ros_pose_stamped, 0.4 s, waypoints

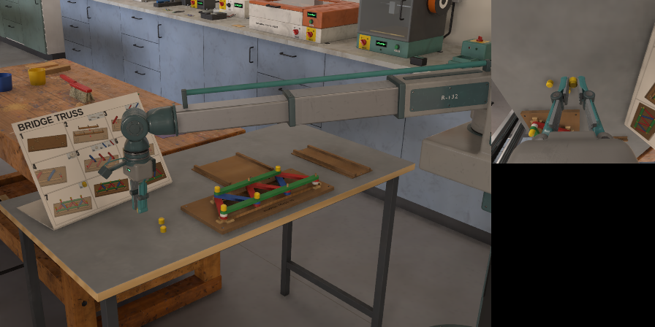R 580 840 65, 0 0 -100, 100 0 0, 15. Base. Camera -697 1589 790, 69 -61 -38, -66 -75 1
pose: {position: {x: 0.5797, y: 0.8401, z: 0.0652}, orientation: {x: 0.708, y: 0.706, z: 0.002, w: 0.001}}
gripper: {position: 0.0145}
base: {forward: 0.0000, left: 0.0000, turn_left: 0.000}

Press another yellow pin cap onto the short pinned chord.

pose: {position: {x: 0.5663, y: 0.6805, z: 0.0953}, orientation: {x: 0.708, y: 0.706, z: 0.002, w: 0.000}}
gripper: {position: 0.0000}
base: {forward: 0.0000, left: 0.0001, turn_left: 0.000}
